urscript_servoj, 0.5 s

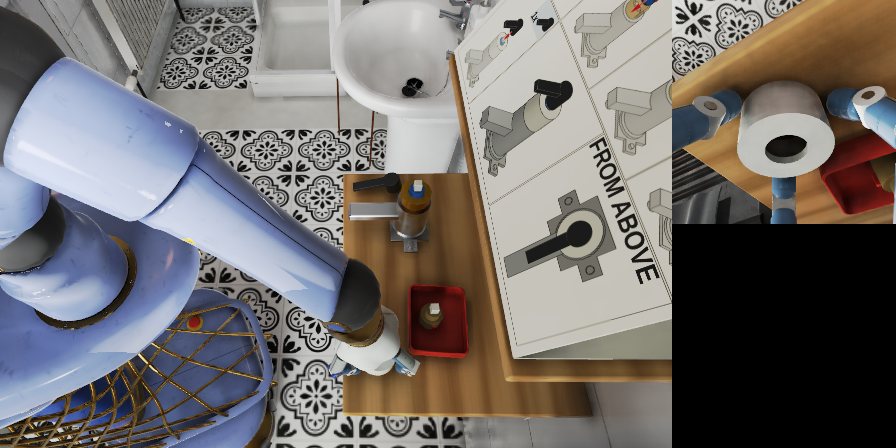R joints 41 31 5 113 0 25 -44, 437 -276 821, 17 -8 -98, 98 12 16, 63, tips 0 -39 146, 34 20 147, -34 20 146. Torso joints 479. Camera 335 -405 1486, 18 47 -86, 92 -39 -3
servoj([0.7243, 0.5405, 0.0845, 1.9799, -0.0027, 0.4416, -0.7700])
rq_move(143)
set_thumb([0.000, -0.039, 0.146])
set_index([0.034, 0.020, 0.147])
set_middle([-0.034, 0.020, 0.146])
set_torso([0.479])

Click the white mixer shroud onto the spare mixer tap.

servoj([0.7237, 0.5117, 0.0864, 1.9790, -0.0008, 0.4716, -0.7684])
rq_move(190)
set_thumb([0.000, -0.005, 0.133])
set_index([-0.007, -0.004, 0.124])
set_middle([0.006, -0.003, 0.124])
